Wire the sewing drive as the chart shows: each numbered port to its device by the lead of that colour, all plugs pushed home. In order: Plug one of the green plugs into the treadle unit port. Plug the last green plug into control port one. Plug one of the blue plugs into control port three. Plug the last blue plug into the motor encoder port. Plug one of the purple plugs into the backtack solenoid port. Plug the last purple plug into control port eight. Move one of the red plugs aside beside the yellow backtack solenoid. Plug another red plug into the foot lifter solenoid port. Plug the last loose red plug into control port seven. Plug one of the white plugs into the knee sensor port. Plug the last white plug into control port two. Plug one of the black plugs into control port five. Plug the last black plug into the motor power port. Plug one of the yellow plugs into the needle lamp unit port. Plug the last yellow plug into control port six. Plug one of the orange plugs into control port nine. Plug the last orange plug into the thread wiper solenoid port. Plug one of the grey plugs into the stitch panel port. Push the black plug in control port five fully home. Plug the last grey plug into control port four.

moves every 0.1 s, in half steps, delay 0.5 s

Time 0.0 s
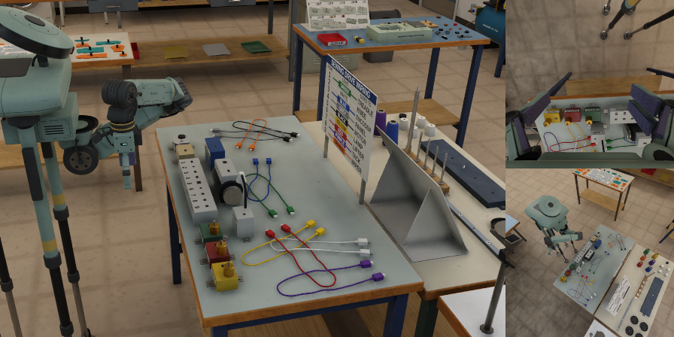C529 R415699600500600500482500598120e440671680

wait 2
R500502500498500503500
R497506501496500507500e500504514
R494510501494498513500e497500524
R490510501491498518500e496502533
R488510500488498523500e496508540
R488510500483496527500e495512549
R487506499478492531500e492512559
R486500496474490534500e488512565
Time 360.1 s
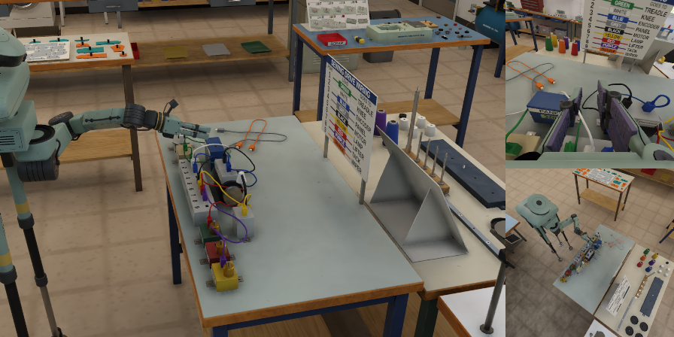C529 R460717715592533522529483406026e329728741

B517545500
B517545500
B517545500
B517544500
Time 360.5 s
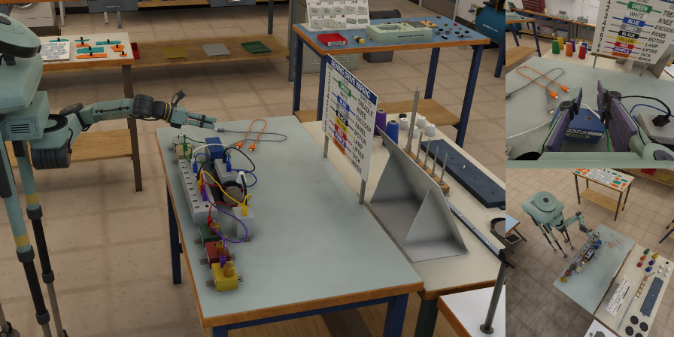C529 R464717735592533522528483406026e334728762

B517543500
B517542500
B516540500
B515539499
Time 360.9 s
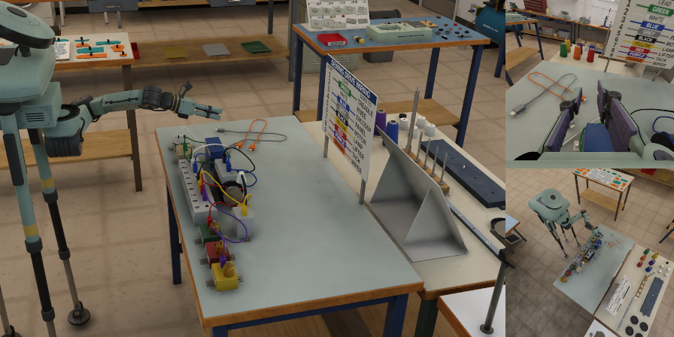C529 R469717756592533522528483406026e338728782

B514537499
B514535500
B513534501
B512532500
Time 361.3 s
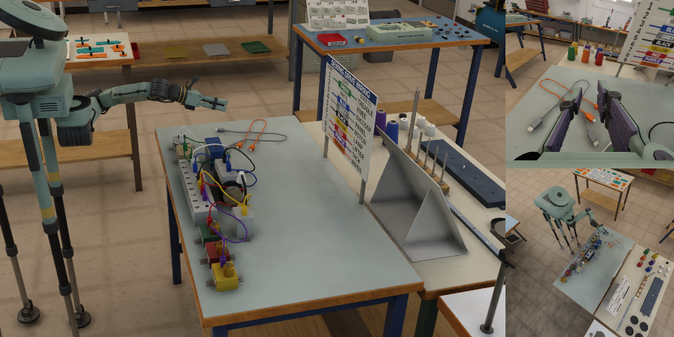C529 R473717776592533522528483406026e343728802

B511529500
B511527500
B510525500
B508522500
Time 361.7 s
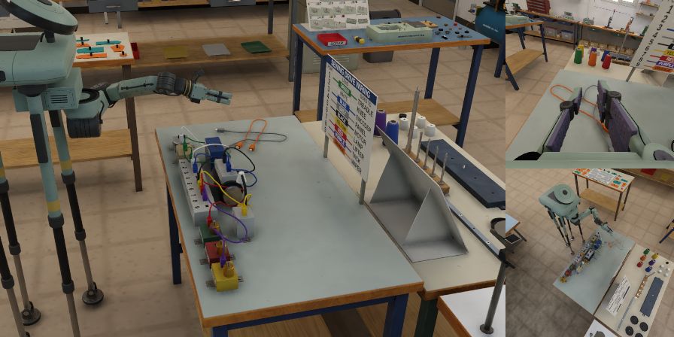C529 R477717792592533522528483406026e347728819

B507518500
B506515500
B505513500
B504510500
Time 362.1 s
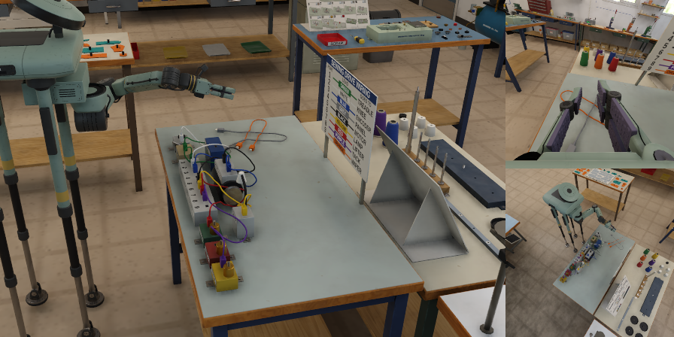C529 R480717805592533522528483406026e350728833

B503507500
hold
hold
hold
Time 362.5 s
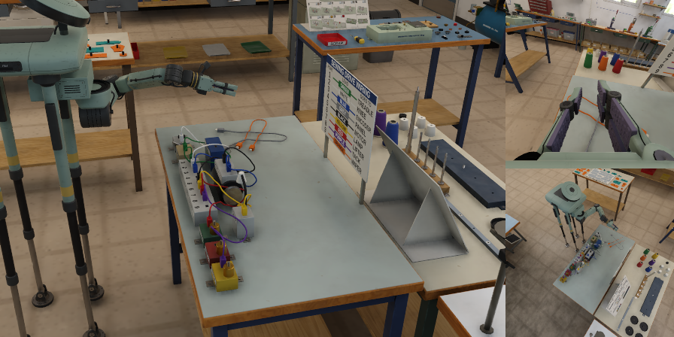C529 R482717813592533522528483406026e352728842

hold
hold
R507508485489498510505
R516518470476494520500
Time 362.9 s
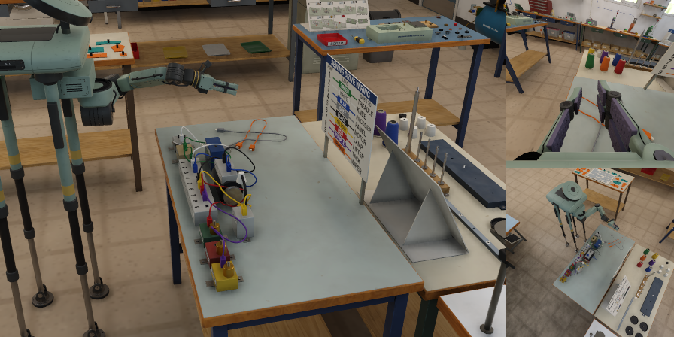C529 R482717816592533522528483406026e352728845

R522522462471492524500
R519522462473492525500
R518522464473490525500
R518520464473490525500
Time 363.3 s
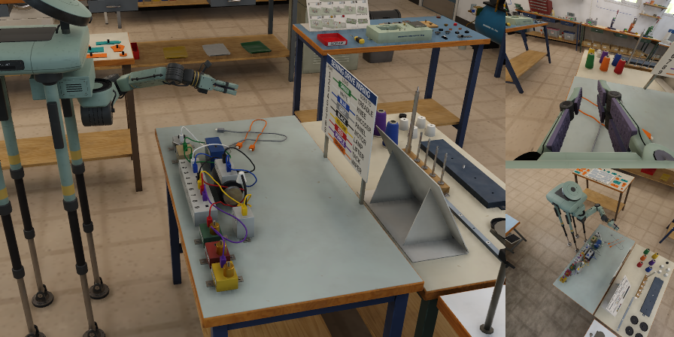C529 R482718816592534522529483406026e352728845

R519520462474488526500
R518520464477488526500
R518520464477488526500
R518522464476486527500
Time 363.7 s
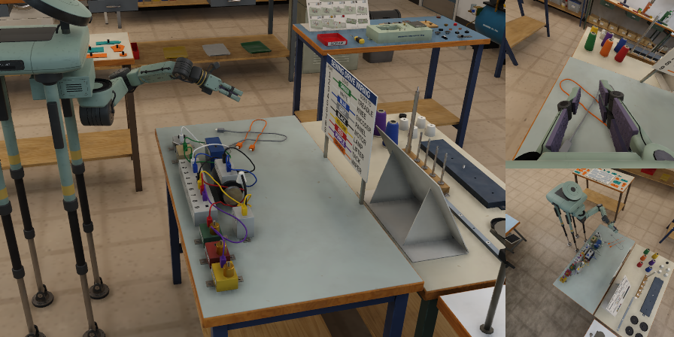C529 R486722808582554518538470413031e364721845

R518520464479484527500
R518520464479484527500
R518520464480484528500
R518522464480482528500e561482470
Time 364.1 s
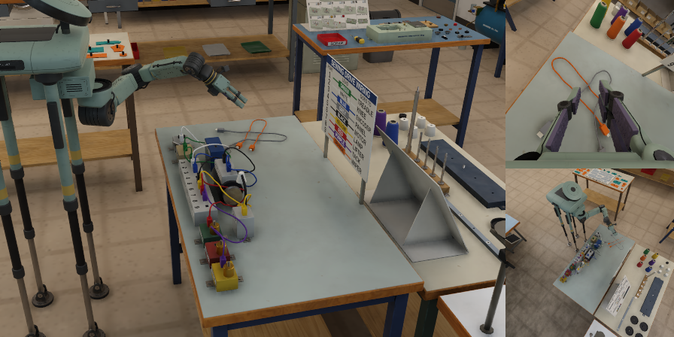C529 R490727800569571513552463423031e379716843

R518522464483482527500e557484469
R517518466483482527500e556488467
R518518464485480528500
R518520464487480529500
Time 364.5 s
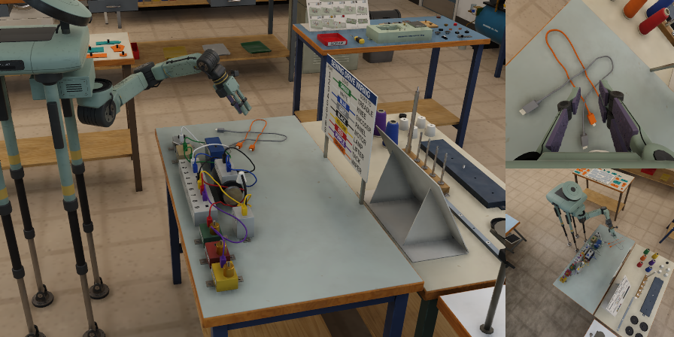C529 R494731792552585507568464436031e393712838

R518520464487480529500
R518520464488480528500
R518524464489480529500e548478452
R517530466492482528500e543476454
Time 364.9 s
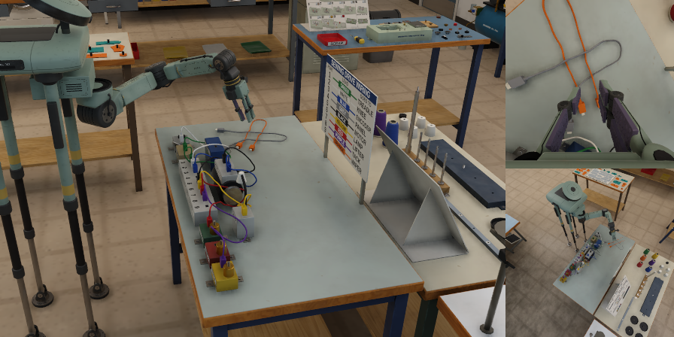C529 R498735784532595500583473451031e406709831

R512528477496488518500e533494466
R506524487496494510500e517510484
R502514497498496503500e505508496
hold
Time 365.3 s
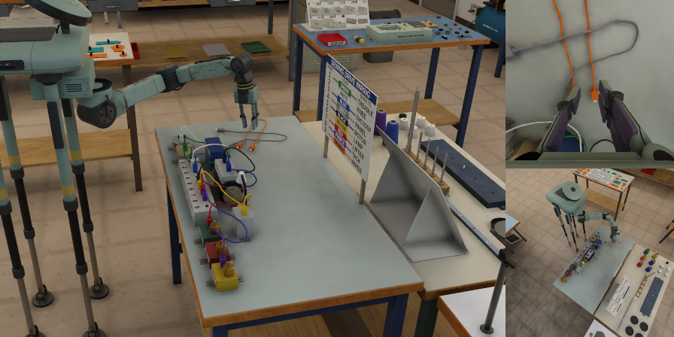C529 R501740776510599494593489466031e418708821

R500500500
hold
hold
R502524489500502500500
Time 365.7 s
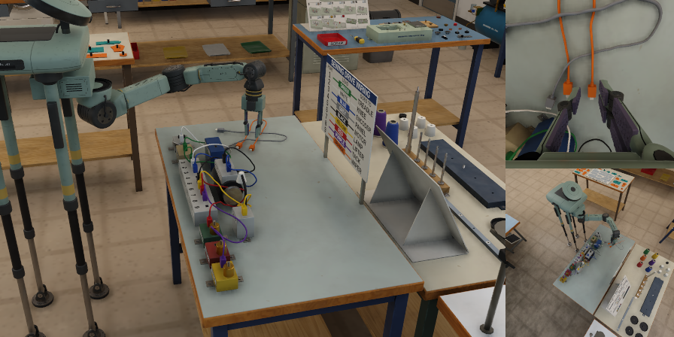C529 R503746772497600491597500474031e425706814

R504546479
R503552480497502501500
R501538494
R499524502500500500500
R500514500
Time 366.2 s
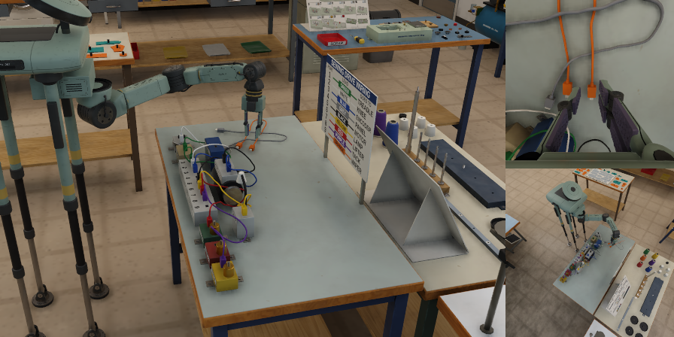C529 R504746772498600491597500474031e425706814

R500506500
R500502500e500494500
R500500500500500500481
hold
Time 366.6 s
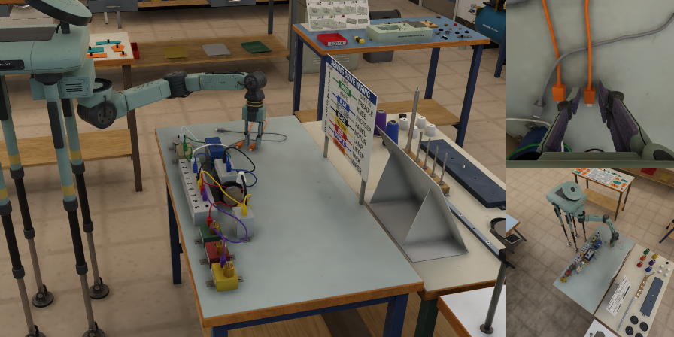C529 R504756769497599490596500473031e426712813

hold
hold
hold
hold
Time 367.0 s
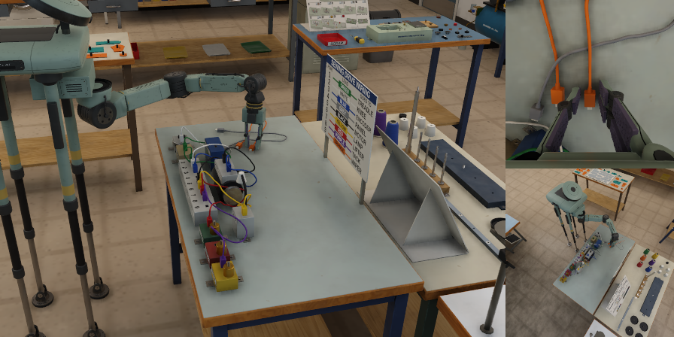C529 R504757769497600491596500473031e426713814

hold
R500500500500500500490
R500498500
R500480500
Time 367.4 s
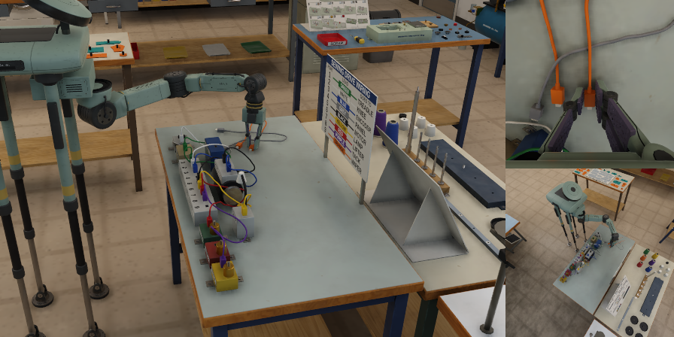C529 R504757769497600491596500473018e426712814

R500462500
R500448500
R500446500
R500444500e504466490
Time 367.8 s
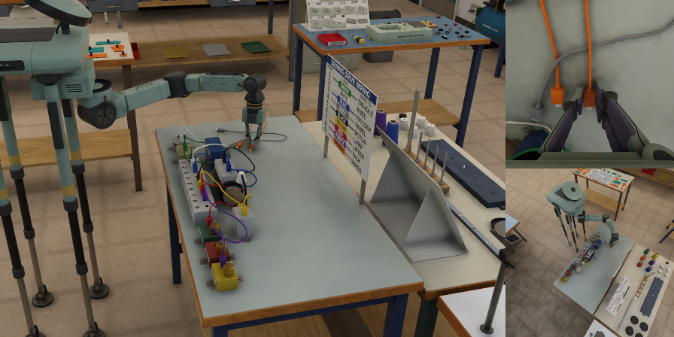C529 R504757769497600491596500473018e426712814

R498446499e500468493
R500466500e501482494
Re502496497
hold
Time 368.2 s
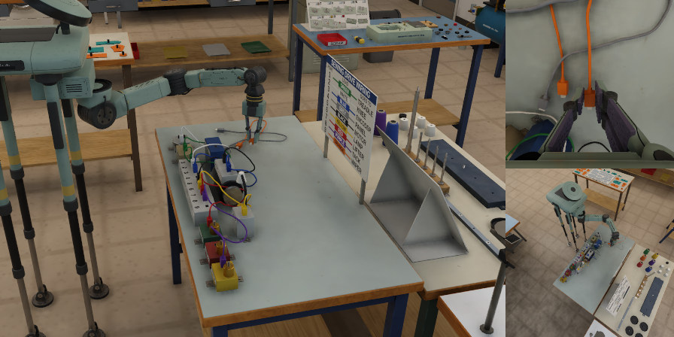C529 R504748769497600490596500473018e426709813

hold
R501456494503504488500
R505410489507508478500e485450502
R504388486509508475500e483436497
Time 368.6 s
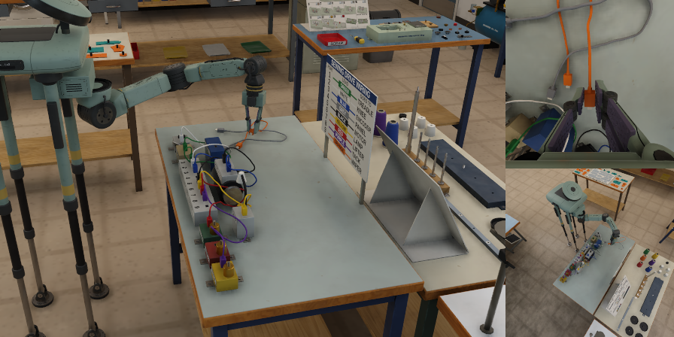C529 R504739769497600491596500473018e427703811

R504392486508508476500e485442493
R506394487508508476500e487446490
R506396487507508478500e487448487
R506392487508508476500e487444483
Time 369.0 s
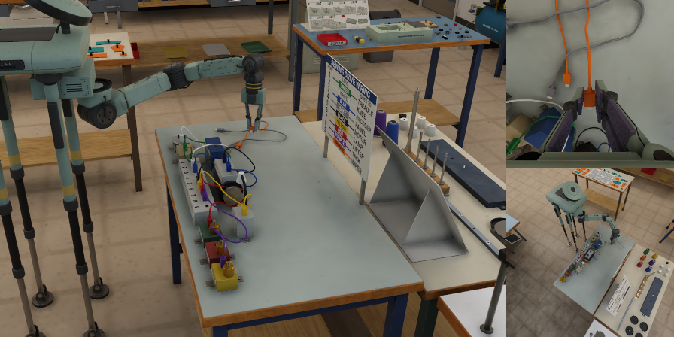C529 R504733768503600492596495471018e426702811

R505392489509508477500e486446482
R503392492509508477500e484448481
R502392497509508477500e482448479
R500392504512508477500e478450482
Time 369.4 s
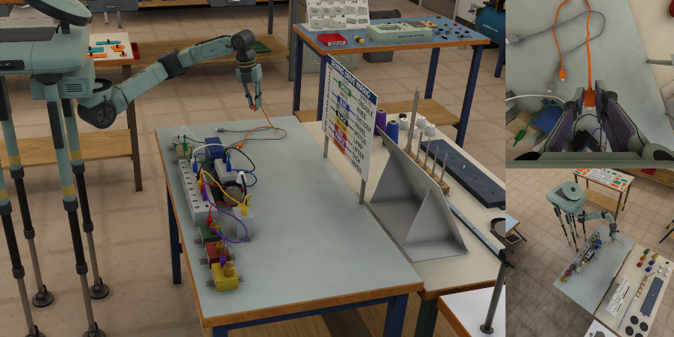C529 R505710765520598497591480465018e423689810

R497394512511508479500e477452484
R494396525511506479500e482466491
R490400536511506479500e485478498
R487410548513506480500
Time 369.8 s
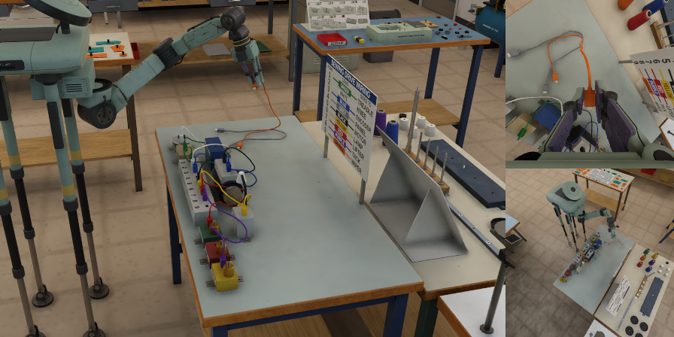C529 R506686763536593501585468458018e420677806

R483414562513506480500
R480422570512506481500
R478426578512506481500
R478432581513506482500e472496523
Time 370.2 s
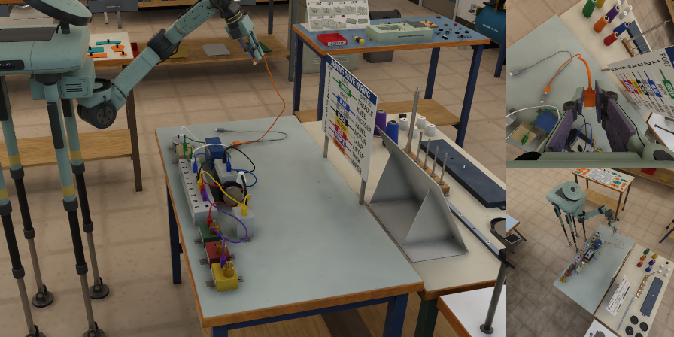C529 R505663766551586506576458450018e416667802

R481432580513506482500e479500518
R493428576513506482500e492498505
R509422565514504481500e511496486
R541430525514504481500e544498456
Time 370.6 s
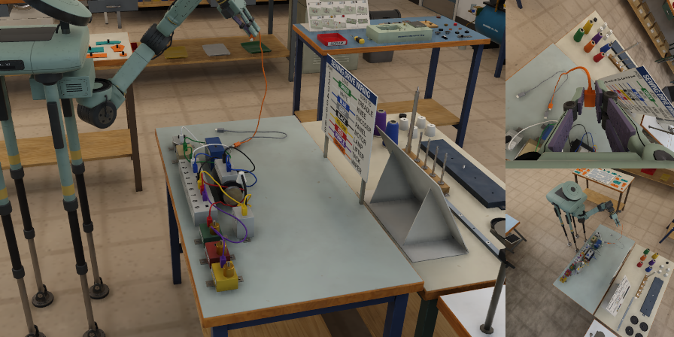C529 R501645780563577510567452443018e409663805

R571440485517504480500e565500430
R584458448519504481500e564502424
R582474429516502482500e552504431
R573486420515502483500e544510445
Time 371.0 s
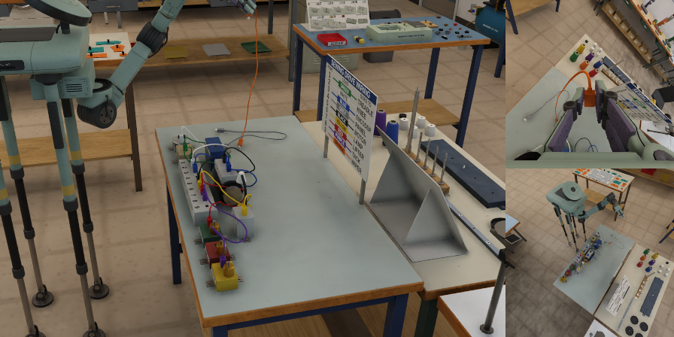C529 R499629797573567513557450435018e405662808

R568496413514504485500e544520447
R562506407514504485500e545528455
R556512403514504485500e545536455
R547518405513504487500e540536462
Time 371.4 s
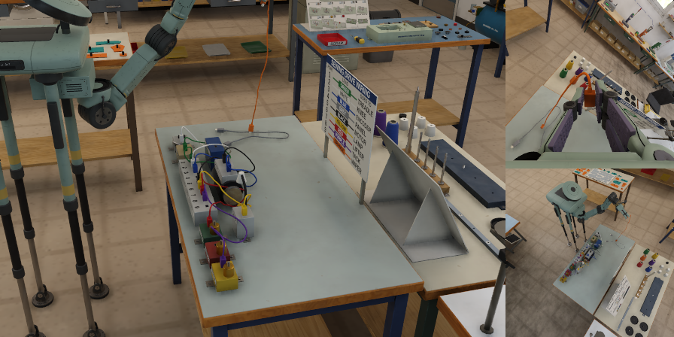C529 R513618793582555516548451428018e416661795

R546522404513504487500
R542530406513504487500
R539542411512504489500
R536556419514502490500
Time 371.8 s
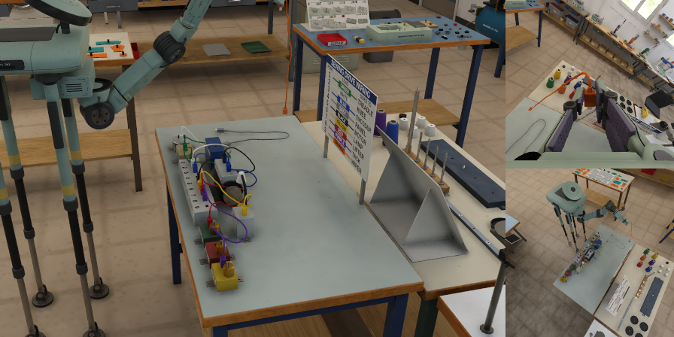C529 R527618774587544520541454422018e425664783

R533568424512502491500
R527580437512504491500
R524588447512504491500
R521596459511502493500
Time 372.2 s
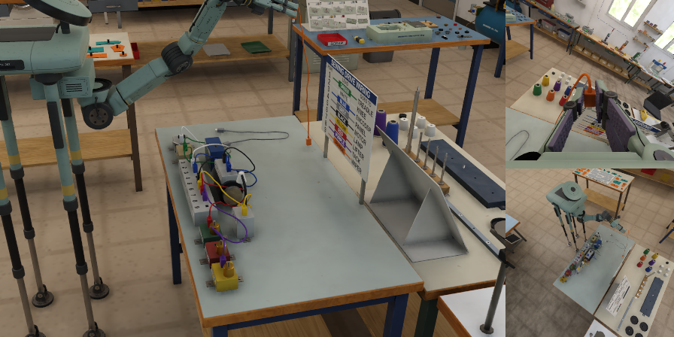C529 R536623753592534521535458416018e433672775

R518598464512502496500
R516602467512502496500
R513604471512502496500
R512602472512500496500
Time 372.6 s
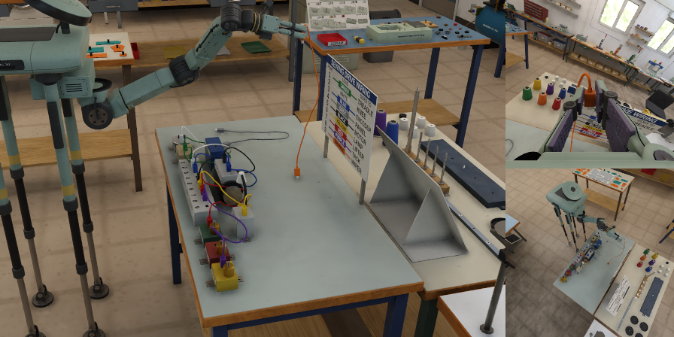C529 R542639738594524523531464412018e439683773

R511602474512500496500e505550510
R512604472511502497500
R512594477510502499500
R508558484
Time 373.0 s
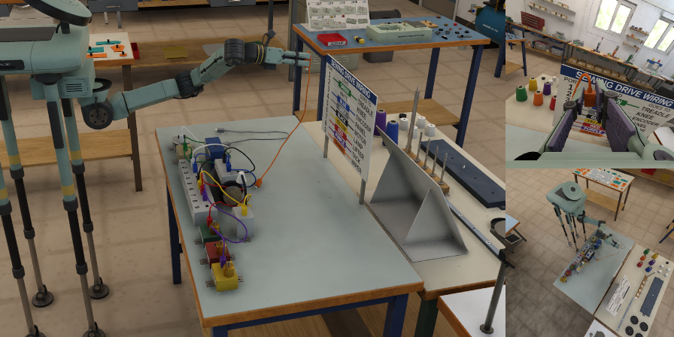C529 R546661730596518523528471409018e443697777

R501520494502500501500
hold
hold
hold
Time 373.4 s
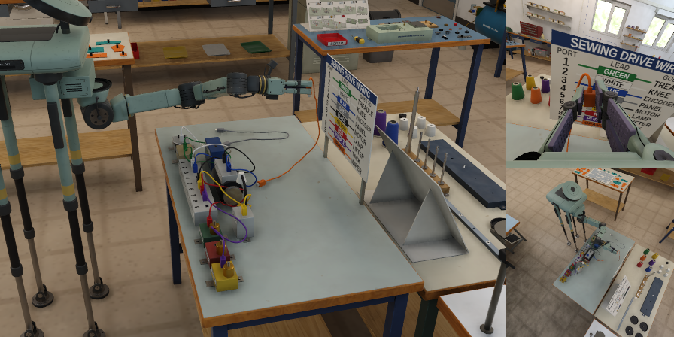C529 R548683724596513524527478406018e444709779

B499499500
B496496500
B490490500
B484483500
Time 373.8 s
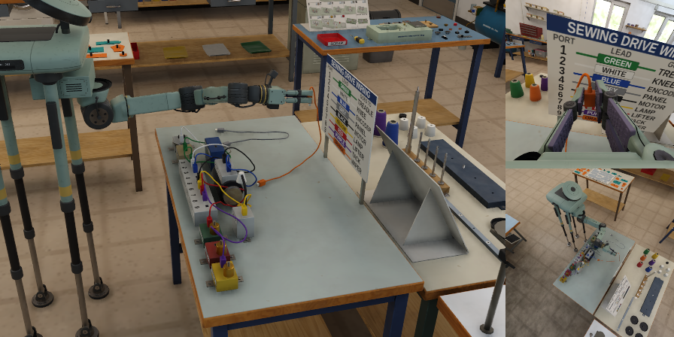C529 R549688723596513524526480406018e444713779

B478477500
B473472500
B468468499
B465464499
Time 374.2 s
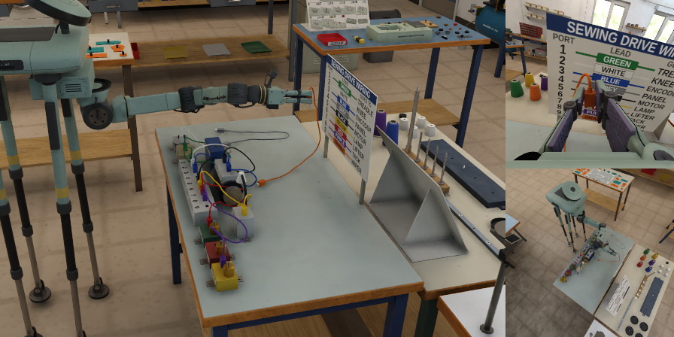C529 R548688722596513524526479406018e444713778

B462461500
B461459500
B460459500
B460459499
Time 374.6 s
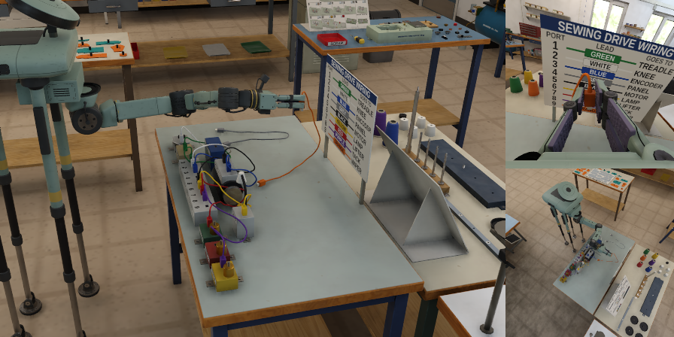C529 R540688710596513524526480406018e436713768

B462461499
B464463500
B467466500
B471470500
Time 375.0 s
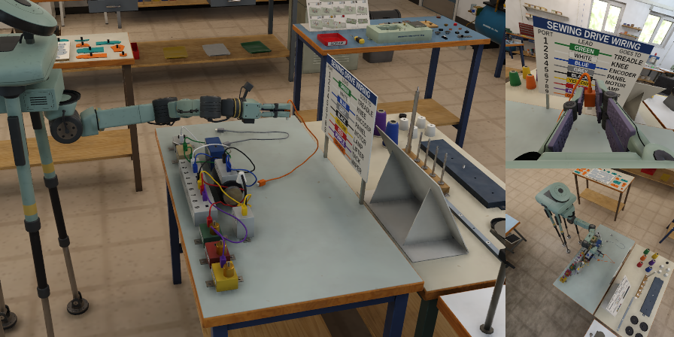C529 R526688690596513524526479406018e423713749

B476476500
B481481500
B487487499
B493493500
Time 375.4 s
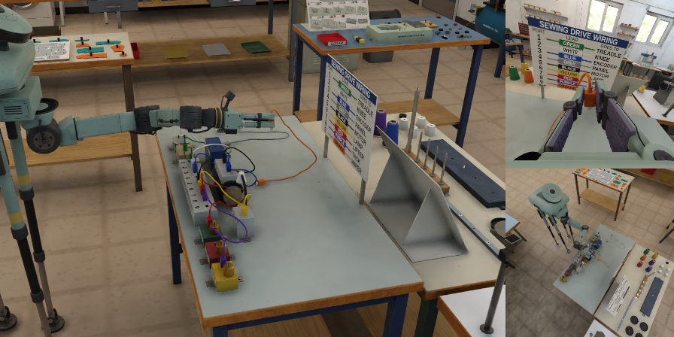C529 R512688671596513524526480406018e409713729

hold
hold
hold
hold
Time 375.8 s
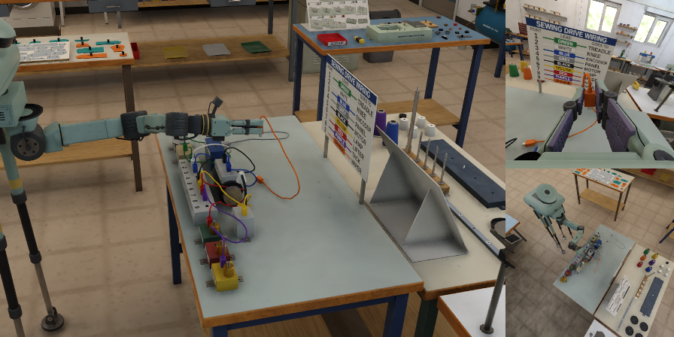C529 R504688659596513524526480406018e400713716

hold
hold
hold
R467524484504500500500
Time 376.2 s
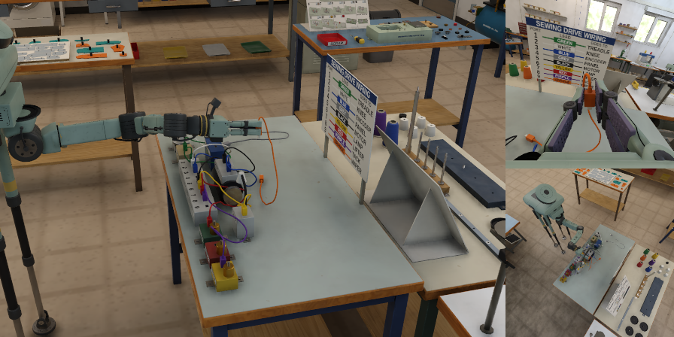C529 R503688658596513524526480406018e399713714

R434548471508500503500
R421558465510500504500
R419560464510500504500
R422560463510500504500
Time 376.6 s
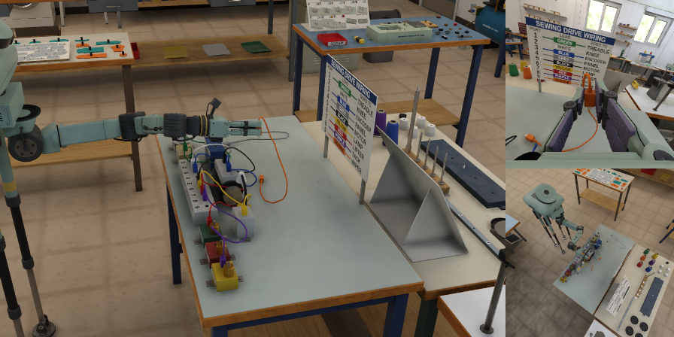C529 R503688658596513524526480406018e399713714

R422560463511500505500
R419560464511500505500
R421560465510500504500
R423564464510500504500
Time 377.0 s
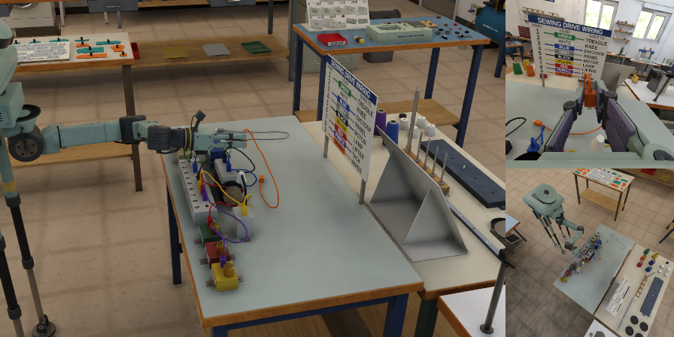C529 R489697652596513524525485404018e398717717

R428572467510498504500
R451582477506498501500
R471590487503500502500
R485574493
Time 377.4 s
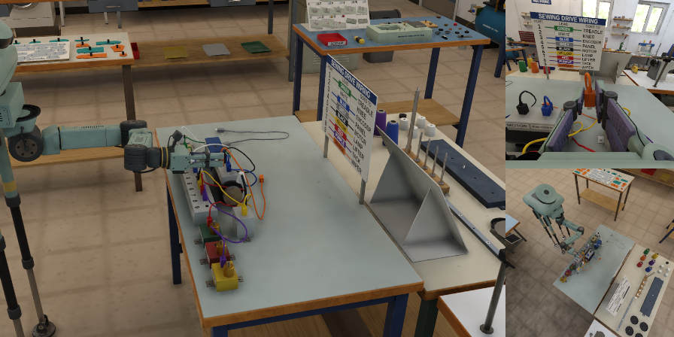C529 R472710645596513524525493403018e398723717

R496544500
R512520503
R525512506
R528506508
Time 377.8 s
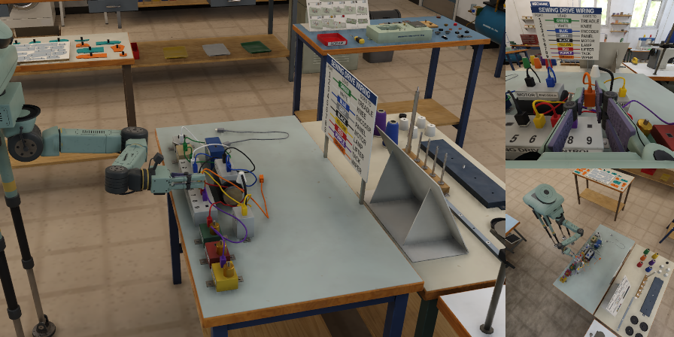C529 R459726639596513524525499403018e398729714

R525502509
R516500505
hold
R500500500
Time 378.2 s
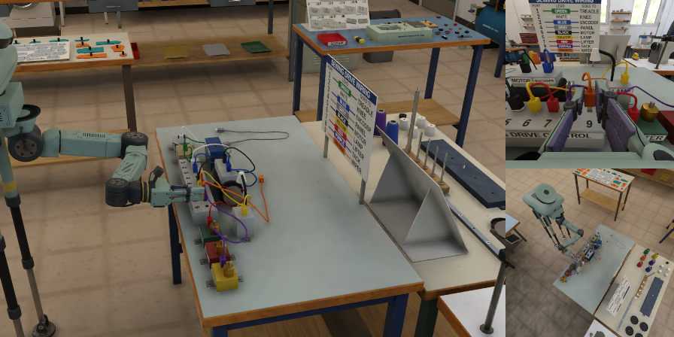C529 R460735639596513525525500403018e397734714

hold
hold
hold
hold
